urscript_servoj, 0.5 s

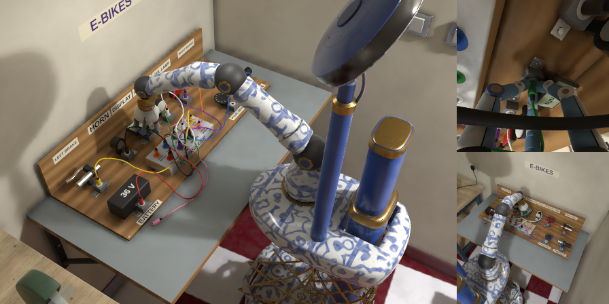R joints -8 47 2 71 -14 52 18, 675 65 56, 20 -12 -97, 98 0 21, 8, tips 0 -14 145, 7 8 145, -10 5 145. Torso joints 505. Base. Camera -342 1078 1387, 38 -58 -72, -84 -54 -1
servoj([-0.1447, 0.8133, 0.0408, 1.2467, -0.2357, 0.9111, 0.3123])
rq_move(241)
set_thumb([0.000, -0.014, 0.145])
set_index([0.007, 0.008, 0.145])
set_middle([-0.010, 0.005, 0.145])
set_torso([0.505])
set_base([0.000, 0.000, 0.0000])

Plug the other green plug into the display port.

servoj([-0.1463, 0.8117, 0.0397, 1.2472, -0.2367, 0.9118, 0.3141])
rq_move(220)
set_thumb([0.000, -0.016, 0.147])
set_index([0.016, 0.008, 0.147])
set_middle([-0.016, 0.009, 0.147])
set_base([0.000, 0.000, -0.0001])
